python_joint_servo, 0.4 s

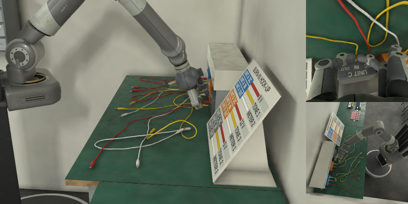R joints 28 37 6 101 1 19 -88, 691 -246 31, 43 -9 -90, 54 82 18, 1, tips 0 -15 159, 30 103 173, 0 10 162, -30 94 176. Torso joints 677. Base. Camera -120 -1391 560, 43 83 -35, 89 -46 0
arm.servo_j([0.489, 0.653, 0.106, 1.764, 0.013, 0.323, -1.535])
arm.gripper.move(0.001)
arm.move_thumb(0.000, -0.015, 0.159)
arm.move_index(0.030, 0.103, 0.173)
arm.move_middle(0.000, 0.010, 0.162)
arm.move_ring(-0.030, 0.094, 0.176)
torso.move(0.677)
base.move(0.000, 0.000, 0.000)

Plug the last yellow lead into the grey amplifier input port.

arm.servo_j([0.489, 0.667, 0.105, 1.740, 0.008, 0.334, -1.538])
arm.gripper.move(0.000)
arm.move_thumb(0.000, -0.006, 0.154)
arm.move_index(0.030, 0.107, 0.171)
arm.move_middle(0.000, -0.004, 0.152)
